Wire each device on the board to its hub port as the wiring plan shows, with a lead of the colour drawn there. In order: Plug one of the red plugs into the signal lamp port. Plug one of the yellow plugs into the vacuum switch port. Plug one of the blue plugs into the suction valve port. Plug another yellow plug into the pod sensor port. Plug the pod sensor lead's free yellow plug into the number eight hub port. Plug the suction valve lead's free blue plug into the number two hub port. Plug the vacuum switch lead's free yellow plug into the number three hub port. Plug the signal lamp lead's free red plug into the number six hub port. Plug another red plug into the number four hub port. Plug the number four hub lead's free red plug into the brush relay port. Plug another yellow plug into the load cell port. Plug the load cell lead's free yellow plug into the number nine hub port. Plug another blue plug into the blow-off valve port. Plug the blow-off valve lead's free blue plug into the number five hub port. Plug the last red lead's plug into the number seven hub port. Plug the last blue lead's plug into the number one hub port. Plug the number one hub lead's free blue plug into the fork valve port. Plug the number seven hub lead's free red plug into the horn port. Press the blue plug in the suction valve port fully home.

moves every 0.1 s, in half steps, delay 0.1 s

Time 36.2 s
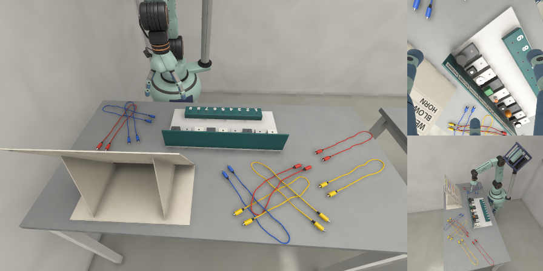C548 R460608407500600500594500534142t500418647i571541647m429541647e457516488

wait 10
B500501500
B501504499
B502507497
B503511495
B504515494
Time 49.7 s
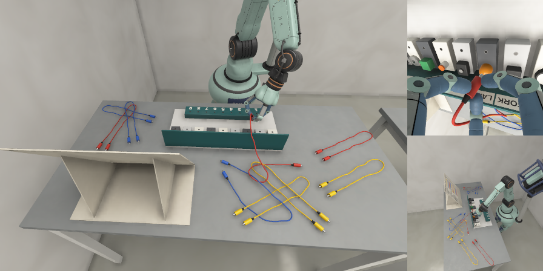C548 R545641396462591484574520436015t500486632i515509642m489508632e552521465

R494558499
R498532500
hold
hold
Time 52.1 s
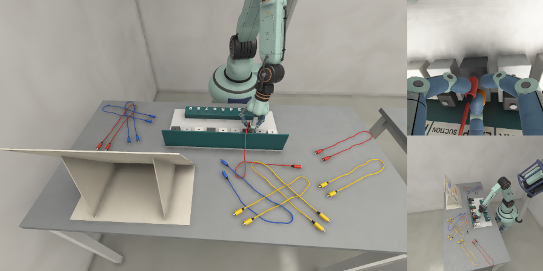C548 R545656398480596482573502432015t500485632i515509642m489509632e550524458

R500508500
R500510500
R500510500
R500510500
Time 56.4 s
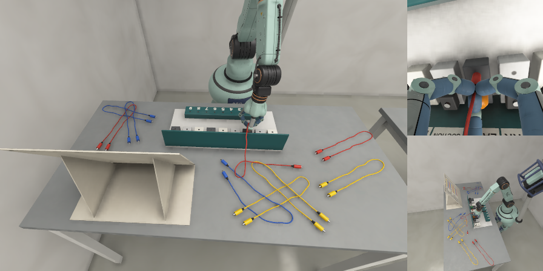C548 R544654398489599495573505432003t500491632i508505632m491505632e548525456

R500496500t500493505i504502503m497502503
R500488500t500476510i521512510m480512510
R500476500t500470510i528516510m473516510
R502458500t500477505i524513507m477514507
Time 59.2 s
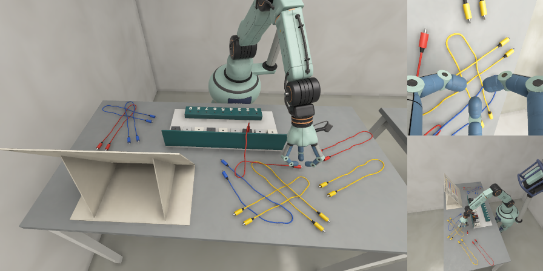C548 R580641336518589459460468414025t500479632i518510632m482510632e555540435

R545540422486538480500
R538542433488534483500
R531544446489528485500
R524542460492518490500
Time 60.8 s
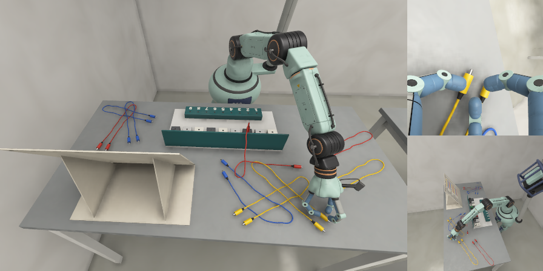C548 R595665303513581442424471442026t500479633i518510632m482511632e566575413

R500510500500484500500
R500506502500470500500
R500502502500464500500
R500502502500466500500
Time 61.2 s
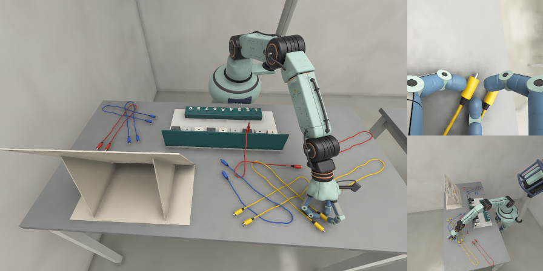C548 R596668303521581444433470432026t500479633i518511632m482511632e564577412

R500506500500478500500
R500510500
R502510500
R500510500
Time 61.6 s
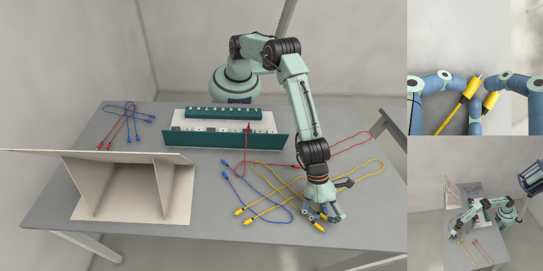C548 R596668303528580448442470424026t500479632i518511632m482511632e562578411

R500510500
Rt500498501
Rt500505501i496498500m504497500
hold
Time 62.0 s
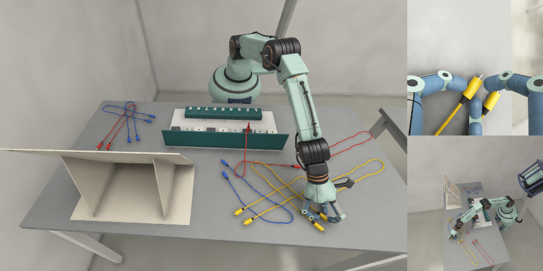C548 R596668303528581448442471424025t500480632i518510632m482511632e562578411

Ri496498500m504497500
Rt500504500i496498500m504497500
Rt500499500i496498500m500499500
Ri496498500m499500500
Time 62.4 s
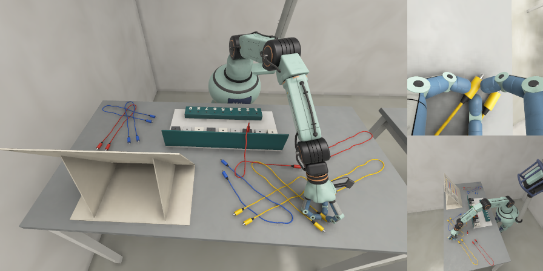C548 R596669303528581448442471424014t500485633i513508632m486508633e562578411

Ri496497500
Rt500501500i499499499m502498499
Rt500504498i496498497m505497497
hold
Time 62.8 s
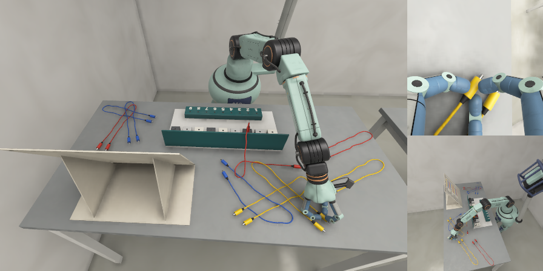C548 R596669303528580448442471424013t500485632i511507632m487508632e562578411

hold
Rm504496497
Rt500504498
Ri497498499m505495496
Rt500505497m506494496
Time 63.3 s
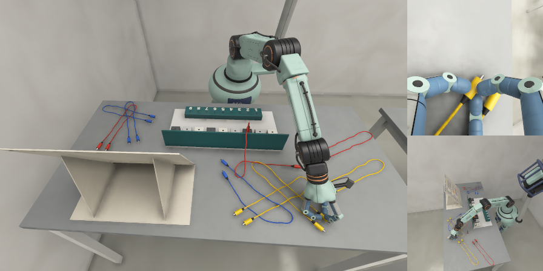C548 R596669303528580448442471424011t500485632i509506630m488508632e562578411

hold
R500506500t500507496i496498499m507493495
R500500500
R500492500
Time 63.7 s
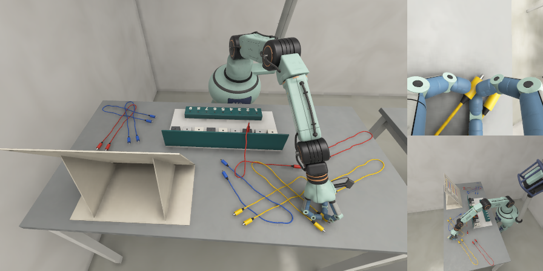C548 R596669303528580448442471424010t500485632i509505629m488508632e562578411

R500478500t500506496i499500501m506493494
R500466500t500505496i502501502m504494495
R500458500m504493495
R500456500
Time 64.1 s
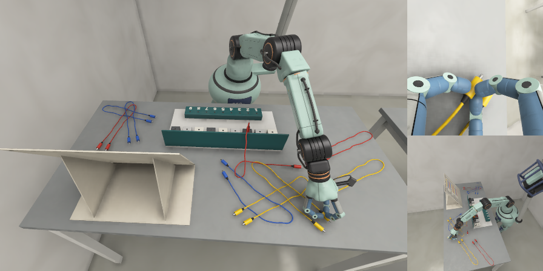C548 R596664303528580448442470424010t500485632i508504630m488508632e562574412

R500470500
R500490500
hold
hold
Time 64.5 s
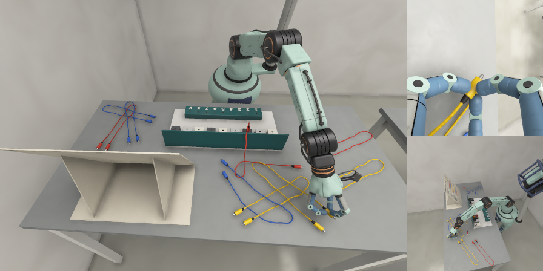C548 R596658303528581448442470424011t500485632i509505631m488508632e562572413

Ri505503502
Ri502501502
Ri498499501
Ri497498501
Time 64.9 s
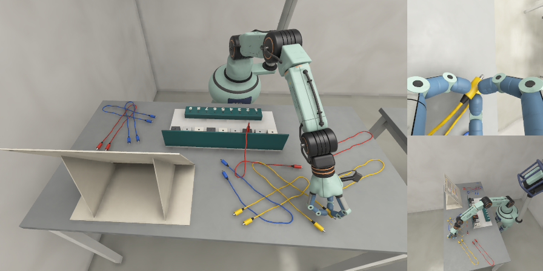C548 R596658303528581448442470424013t500485632i512507632m488508632e562572413

Ri497498501
Ri497498501
Rt500506496
hold
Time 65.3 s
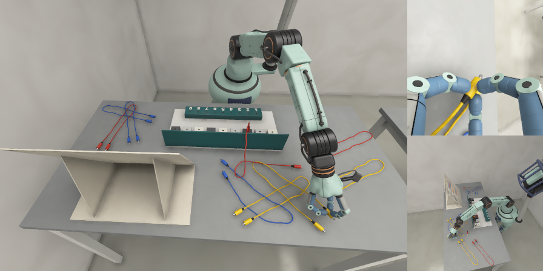C548 R596658303528581448442470424012t500485632i510505634m487508632e562572413

hold
R504476509501496504500i503502503
R505452522502490509500
R509436543505482515500i503502504
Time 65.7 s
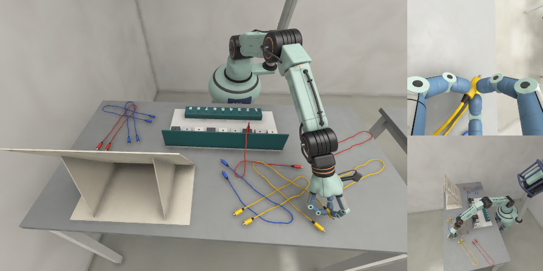C548 R597655304527581448445469423012t500485632i510506636m487508632e562568415

R510434562507474524500i503502503
R509436578509466531500i502501503
R506444588511462533500
R503450595511460533500
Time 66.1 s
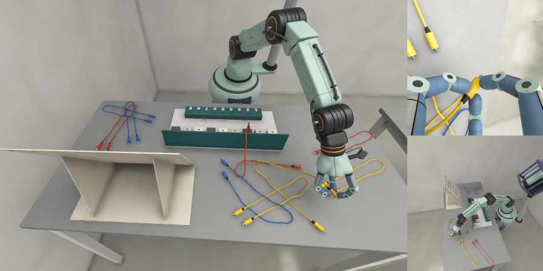C548 R598643317523587456464465413014t500485632i514508640m487508632e563557422

R498458598510460535500
R491464601512458536500
R487470600512458536500
R481474598512456536500
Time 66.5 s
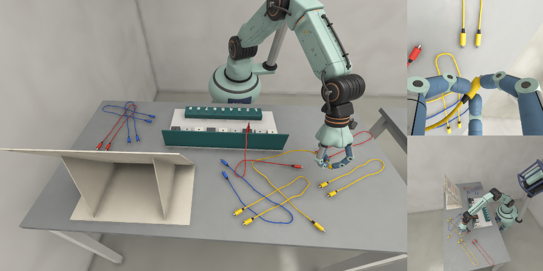C548 R597634338512594467500467406015t500485632i514508641m487508632e564543434

R480476596512456536500
R474480595511456533500
R470486594511456533500
R466490593510456535500
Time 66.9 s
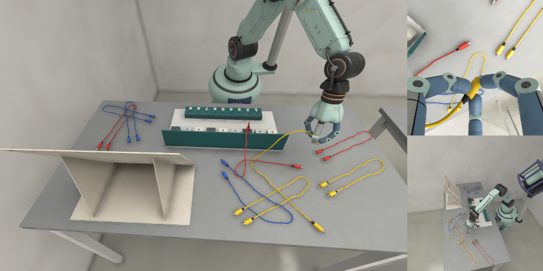C548 R592629359497597475538478410015t500485632i514508641m487508632e563532447

R462496592512454536500
R458504591512452536500
R456514584511454533500
R455530578509454533500
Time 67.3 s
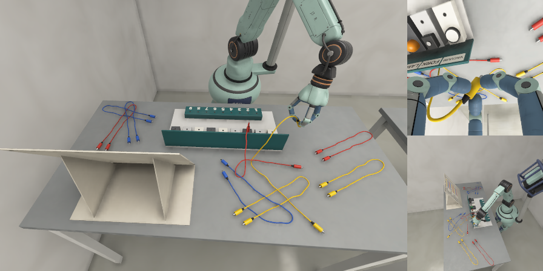C548 R584628379481595477570497428015t500485632i514508641m487508632e560525459

R455546572509454533500
R465564554508464527500
R476574533506476518500
R487572513504486509500
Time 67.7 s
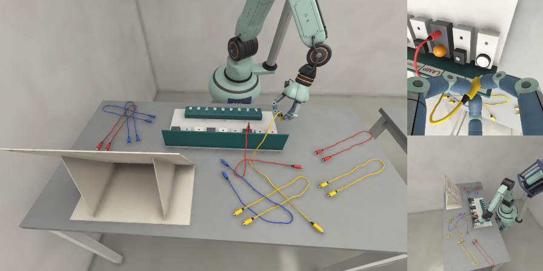C548 R574637393468591474587518454015t500485632i514508641m487508632e559523463

R493560503
R498534500
R500510500
hold
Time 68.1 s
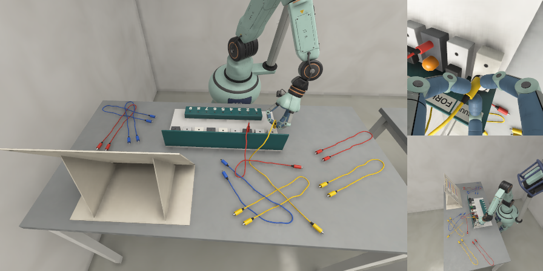C548 R572650395465590473589523460015t500485632i514508641m487508632e563526457

hold
R496514499493502496500
R494528501487504495500
R496524501491502496500
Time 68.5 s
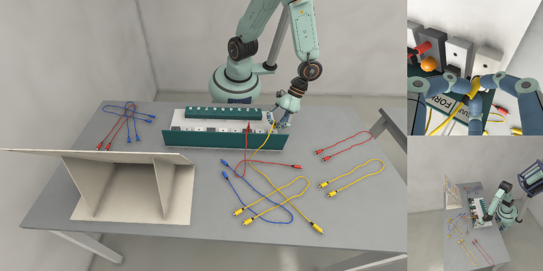C548 R572651395466590472589521459015t500485632i514508641m487508632e563527457

R498516501
R500512502
R501510502
R505506503503500495500
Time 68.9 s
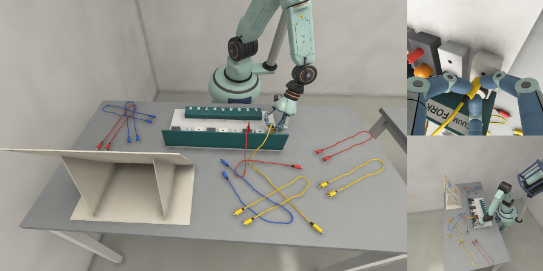C548 R571655395467589468589517457015t500485632i514508641m487508632e564528455

R509502506509500490500i500500501
R507500506511500486500
R505500503512500484500
R504500501514500483500
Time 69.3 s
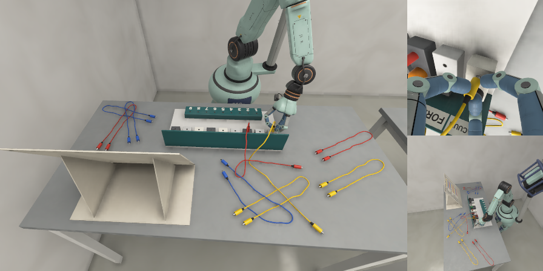C548 R572656396473592473590514458015t500485632i514508642m487508632e562527455

R502500500514500483500
hold
R500502498503500497500
hold
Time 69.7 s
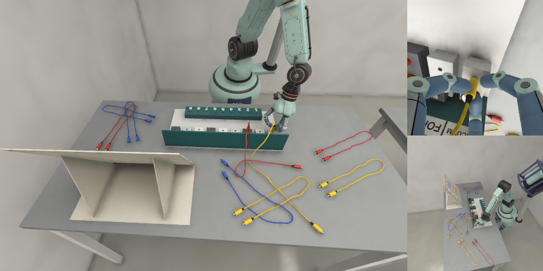C548 R573656397483597481591508459015t500485632i514508642m487508632e560526455

hold
R500502500499500496500
R498504500
R498506500499500498500
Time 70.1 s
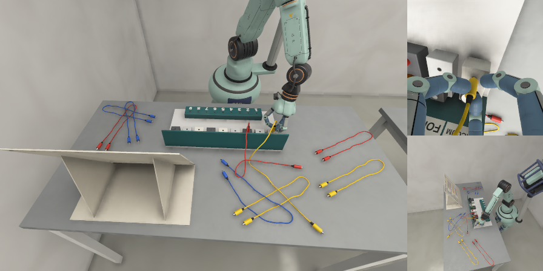C548 R573656397485597481591507459015t500485632i514508642m487508632e559526456

R500510500
R502510500
R500510500
hold
